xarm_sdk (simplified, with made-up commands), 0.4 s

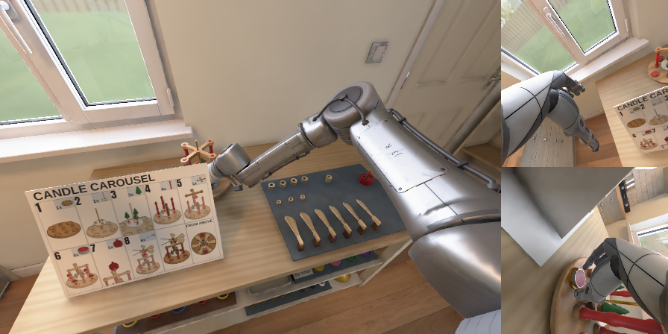R 665 80 825, 45 6 -89, -15 99 0, 29, tips 14 20 134, 16 81 135, 7 48 75, -11 43 69. L 455 482 1226, 0 -1 -100, -97 -26 0, 104, tips 9 10 133, 25 -112 135, 6 -113 135, -11 -113 131. Base. Camera 138 -11 1385, 74 -12 -66, -16 -99 0
right.set_servo_cartesian([665.1, 80.3, 824.7, -179.7, 26.8, -171.3])
right.set_gripper_position(235)
right.move_thumb(13.5, 19.8, 133.9)
right.move_index(16.4, 81.4, 135.4)
right.move_middle(6.7, 47.8, 75.5)
right.move_ring(-10.6, 43.3, 68.6)
left.set_servo_cartesian([455.1, 481.7, 1226.5, 180.0, -0.4, -74.9])
left.set_gripper_position(850)
left.move_thumb(8.8, 10.0, 133.1)
left.move_index(24.9, -112.4, 134.9)
left.move_middle(6.5, -112.6, 135.3)
left.move_ring(-11.3, -113.2, 131.3)
base.move(0.0, 0.0, 0.0)

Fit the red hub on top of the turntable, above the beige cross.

right.set_servo_cartesian([663.7, 69.2, 865.2, -179.7, 26.8, -172.7])
right.set_gripper_position(237)
right.move_thumb(13.2, 19.6, 133.9)
right.move_index(16.4, 82.0, 135.4)
right.move_middle(6.7, 46.7, 79.6)
right.move_ring(-10.6, 43.7, 70.6)
